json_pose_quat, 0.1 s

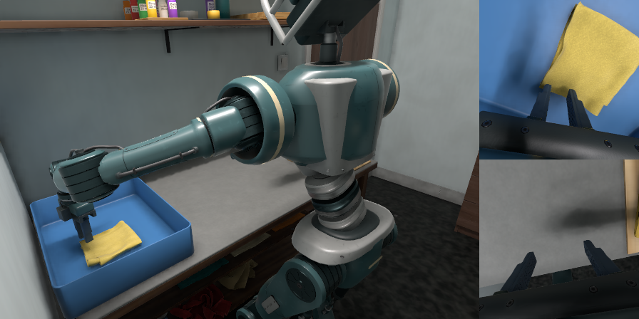R 328 -180 161, 7 -1 -100, 1 -100 1, 79. L 435 533 46, -4 1 -100, -96 -28 4, 27. Base. Camera -396 584 570, 73 -55 -40, -61 -79 -4
{"right": {"position": [0.328, -0.180, 0.161], "rotation": [0.005, 0.999, 0.004, 0.037], "gripper": 0.079}, "left": {"position": [0.435, 0.533, 0.046], "rotation": [0.011, 0.800, -0.599, -0.019], "gripper": 0.027}, "base": [0.000, 0.000, 0.000]}

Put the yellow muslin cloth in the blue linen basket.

{"left": {"position": [0.438, 0.534, 0.043], "rotation": [0.014, 0.762, -0.647, -0.021]}}
